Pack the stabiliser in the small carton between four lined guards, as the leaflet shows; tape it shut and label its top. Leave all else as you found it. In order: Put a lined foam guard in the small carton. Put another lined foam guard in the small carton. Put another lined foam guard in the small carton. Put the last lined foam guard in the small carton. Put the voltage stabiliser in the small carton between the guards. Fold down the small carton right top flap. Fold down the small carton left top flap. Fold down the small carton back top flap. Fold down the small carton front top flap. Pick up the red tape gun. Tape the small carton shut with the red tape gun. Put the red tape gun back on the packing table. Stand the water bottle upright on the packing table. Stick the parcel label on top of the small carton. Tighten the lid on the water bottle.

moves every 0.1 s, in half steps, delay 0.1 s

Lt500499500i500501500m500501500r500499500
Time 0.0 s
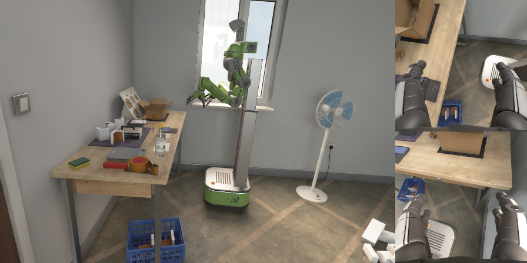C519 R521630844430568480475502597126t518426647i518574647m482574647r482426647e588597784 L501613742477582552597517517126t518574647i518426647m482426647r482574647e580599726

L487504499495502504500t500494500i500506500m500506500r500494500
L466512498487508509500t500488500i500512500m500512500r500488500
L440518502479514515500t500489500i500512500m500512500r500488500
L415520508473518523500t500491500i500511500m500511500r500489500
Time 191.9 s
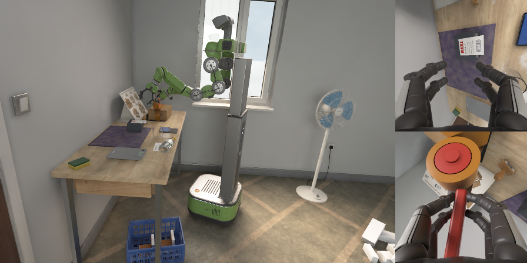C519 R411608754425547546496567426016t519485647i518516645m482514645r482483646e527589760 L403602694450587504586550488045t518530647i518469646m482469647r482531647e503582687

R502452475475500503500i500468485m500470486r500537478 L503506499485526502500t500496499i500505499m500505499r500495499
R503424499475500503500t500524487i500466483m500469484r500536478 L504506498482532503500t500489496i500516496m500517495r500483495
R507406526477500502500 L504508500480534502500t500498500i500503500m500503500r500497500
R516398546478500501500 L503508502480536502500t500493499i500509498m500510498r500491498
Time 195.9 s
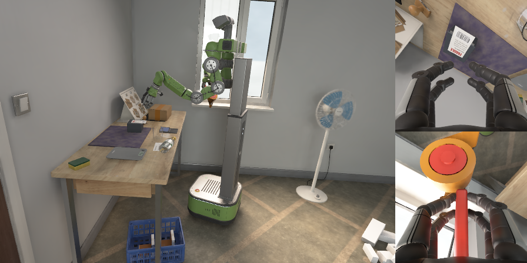C519 R529603883510599513413515453015t519486646i518517646m482516647r482484645e549568807 L403609694451587504543528414027t518522647i518478647m482478646r482521646e504588686

hold
R500494496t499523488i500465481m500467482r500534480 L500500496
R500494493 L500500493
Re496526507
Re495526508
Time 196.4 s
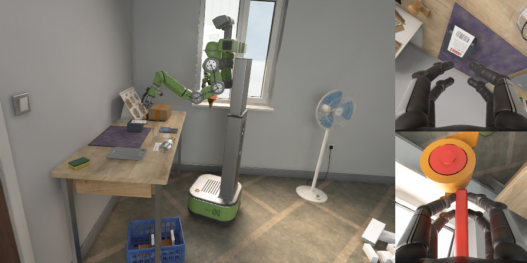C519 R528603882510599513413515453015t518486646i518517646m482516646r482484645e549568807 L403609693451587504543528414027t518522647i518478647m482478646r482521646e504588686

Re495528511
Re495522508
hold
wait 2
B499503504
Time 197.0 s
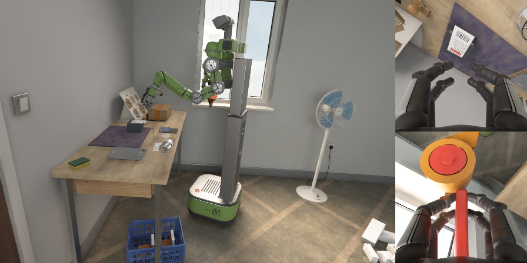C519 R528603882510599513413515453015t518486646i518517646m482516646r482484645e549569807 L403609693451587504543528414027t518522647i518478647m482478646r482521646e503588686

B498510512
B496517522
L500502488502500501500 B494524531
B492531539
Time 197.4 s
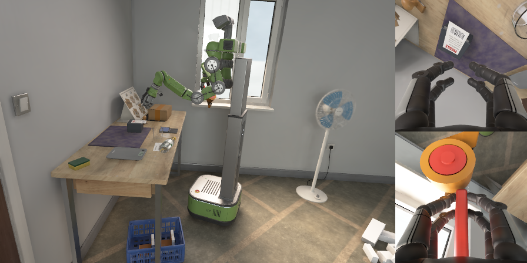C519 R521604877509599513415514449015t518486646i518517646m482516646r482484645e543569799 L404609683450587501546528416027t518522647i518478647m482478646r482521646e505588676

B490537547
L502500494 B489543554
B487548561
B485552567
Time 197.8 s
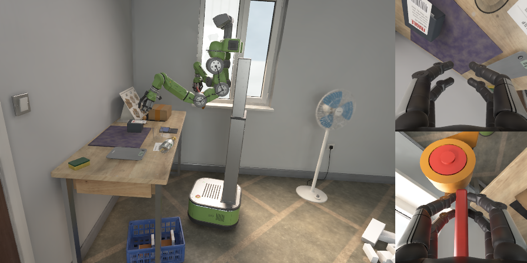C519 R498603852507599514424515437015t518486646i518517646m482516646r482484645e530569778 L410609643450587495558529424027t518522647i518478647m482478646r482521646e512588650

B483556573
B483559577
B482562581
B481564584
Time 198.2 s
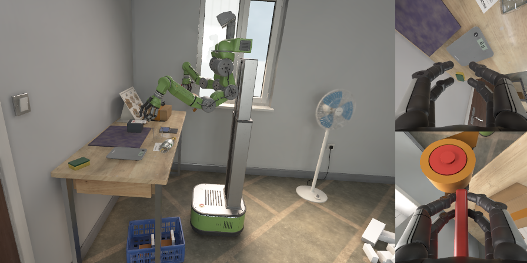C519 R471603810504599516439515422015t518486646i518517646m482516646r482484645e518569744 L430609587453587484573529438027t518522647i518478647m482478646r482521646e529588615

B480565584
B480566585
B480565584
B481564583
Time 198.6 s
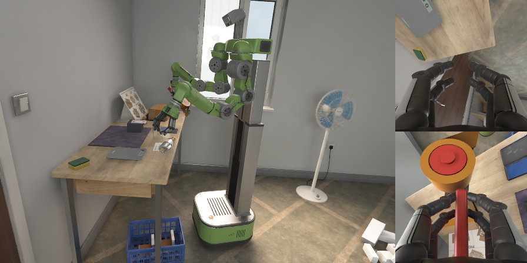C519 R452603756500599516460515410015t518486646i518517646m482516646r482484645e514569704 L468609530458587473586529458027t518522647i518478647m482478646r482521646e556588582

B482561579
B483559576
B484555572
Rt500523488r500533481 B485551566
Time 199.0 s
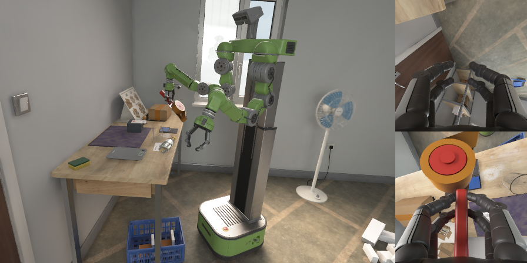C519 R447603709497599516479515403015t518486646i518517646m482516646r482484645e517569676 L508609491464587465593529476027t518522647i518478647m482478646r482521646e580588563

B487546560
B489541553
B491535546
B492529538
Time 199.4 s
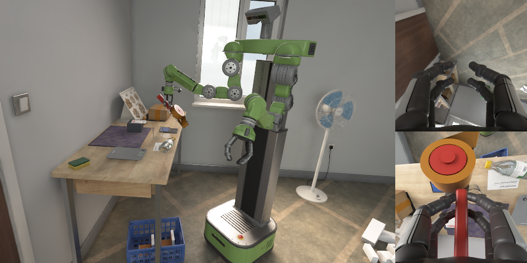C519 R451603665493599515498515401015t518486646i518517646m482516646r482484645e527569644 L554609463471587459596529495027t518522647i518478647m482478646r482521646e612588546

B494523529
B496516519
B498508510
B501503503
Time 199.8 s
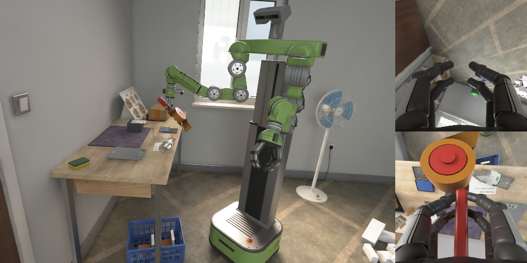C519 R455603648492599515506515401015t518486646i518517646m482516646r482484645e531569635 L573609454475587457596529502027t518522647i518478647m482478646r482521646e622588543

B506502500
B512503500
B519505500
B526507500
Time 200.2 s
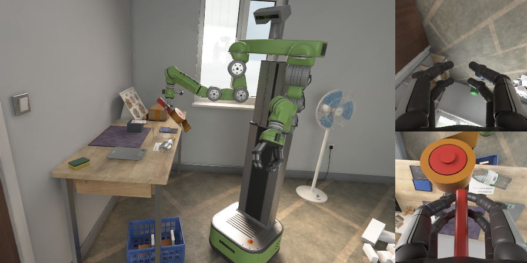C519 R454603646492599514506514401015t518486646i518517646m482516646r482484645e530569632 L572608453475586456596529502027t518522647i518478647m482478646r482521646e621588540

B532509500
Ri500464480m500466482 B537511500
B541513500
B546514500
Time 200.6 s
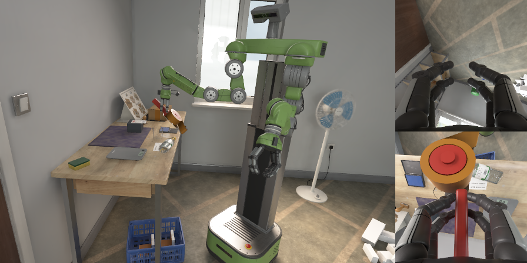C519 R448603634492599514506515401015t518486646i518517646m482516646r482484645e524569621 L566609441475587457596529502027t518522647i518478647m482478646r482521646e615588529

B551515500
B555516499
B557517500
B559517500
